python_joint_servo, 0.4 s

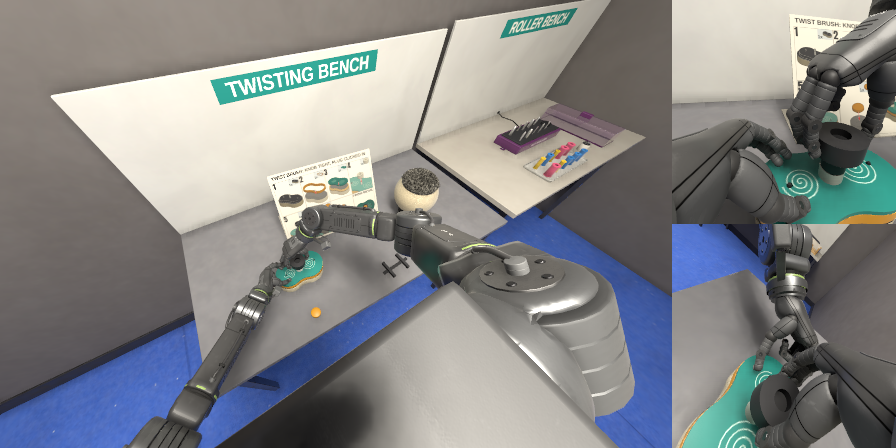R joints 43 30 -66 66 89 -53 -68, 503 -118 103, -1 -3 -100, 10 100 -3, 48, tips 12 6 105, 20 67 105, 5 67 105, -8 34 55, -18 33 50. L joints 19 8 -53 62 5 -9 73, 501 -66 67, 9 -71 -70, -99 -3 -10, 41, tips 14 -13 105, 20 -67 105, 5 -67 105, -8 -34 56, -17 -33 50. Torso joints 927. Base. Head -31 52. Camera 114 -38 790, 53 -32 -79, -52 -85 0
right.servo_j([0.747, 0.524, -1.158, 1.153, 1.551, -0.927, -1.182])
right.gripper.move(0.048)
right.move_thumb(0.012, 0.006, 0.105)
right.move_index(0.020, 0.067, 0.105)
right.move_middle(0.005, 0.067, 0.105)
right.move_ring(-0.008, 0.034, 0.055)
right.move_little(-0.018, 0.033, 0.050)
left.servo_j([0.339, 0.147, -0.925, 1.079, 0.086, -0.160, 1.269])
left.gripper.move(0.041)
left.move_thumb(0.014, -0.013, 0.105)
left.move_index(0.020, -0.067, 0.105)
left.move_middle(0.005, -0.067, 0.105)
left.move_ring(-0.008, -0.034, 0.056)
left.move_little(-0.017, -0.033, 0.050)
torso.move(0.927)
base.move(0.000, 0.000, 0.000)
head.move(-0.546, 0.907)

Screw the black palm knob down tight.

right.servo_j([0.406, 0.526, -0.890, 1.553, 0.390, -0.847, 0.433])
right.gripper.move(0.030)
right.move_thumb(0.014, 0.031, 0.101)
right.move_index(0.018, 0.052, 0.103)
right.move_middle(0.005, 0.053, 0.102)
right.move_ring(-0.008, 0.034, 0.052)
right.move_little(-0.017, 0.033, 0.047)
left.servo_j([0.340, 0.134, -0.922, 1.041, 0.078, -0.146, 1.265])
left.gripper.move(0.047)
left.move_thumb(0.003, -0.007, 0.104)
left.move_middle(0.003, -0.068, 0.106)
left.move_ring(-0.009, -0.034, 0.056)
head.move(-0.545, 0.907)
